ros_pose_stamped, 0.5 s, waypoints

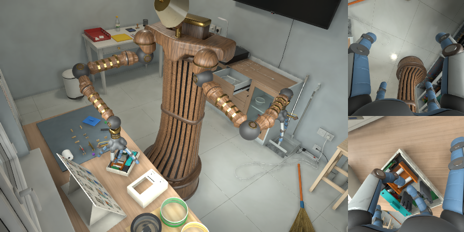R 610 -27 41, 14 15 -98, -92 -34 -18, 13, tips 0 -16 163, 138 0 165, 0 16 163, -137 0 165. L -152 714 211, 0 0 -100, 66 75 0, 195, tips 0 110 179, 110 0 179, 0 -110 179, -110 0 179. Base. Camera 1322 837 1279, -66 -42 -62, -58 82 6
right_pose: {position: {x: 0.6095, y: -0.0269, z: 0.0406}, orientation: {x: -0.819, y: 0.565, z: -0.015, w: 0.101}}
right_gripper: {position: 0.0131}
right_thumb: {thumb_x: 0.0000, thumb_y: -0.0163, thumb_z: 0.1625}
right_index: {index_x: 0.1375, index_y: -0.0004, index_z: 0.1645}
right_middle: {middle_x: -0.0001, middle_y: 0.0163, middle_z: 0.1625}
right_ring: {ring_x: -0.1372, ring_y: -0.0001, ring_z: 0.1648}
left_pose: {position: {x: -0.1524, y: 0.7142, z: 0.2107}, orientation: {x: 0.353, y: 0.936, z: -0.002, w: 0.001}}
left_gripper: {position: 0.1954}
left_thumb: {thumb_x: 0.0000, thumb_y: 0.1097, thumb_z: 0.1789}
left_index: {index_x: 0.1098, index_y: 0.0000, index_z: 0.1788}
left_middle: {middle_x: 0.0000, middle_y: -0.1098, middle_z: 0.1788}
left_ring: {ring_x: -0.1098, ring_y: 0.0000, ring_z: 0.1788}
base: {forward: 0.0000, left: 0.0000, turn_left: 0.000}

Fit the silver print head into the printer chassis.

right_pose: {position: {x: 0.6093, y: -0.0279, z: 0.0850}, orientation: {x: -0.819, y: 0.565, z: -0.014, w: 0.100}}
right_gripper: {position: 0.0149}
right_thumb: {thumb_x: 0.0000, thumb_y: -0.0173, thumb_z: 0.1625}
right_index: {index_x: 0.1434, index_y: -0.0004, index_z: 0.1595}
right_middle: {middle_x: -0.0001, middle_y: 0.0174, middle_z: 0.1626}
right_ring: {ring_x: -0.1459, ring_y: -0.0001, ring_z: 0.1576}
left_pose: {position: {x: -0.1525, y: 0.7140, z: 0.2107}, orientation: {x: 0.353, y: 0.936, z: -0.002, w: 0.001}}
base: {forward: 0.0001, left: -0.0001, turn_left: 0.000}
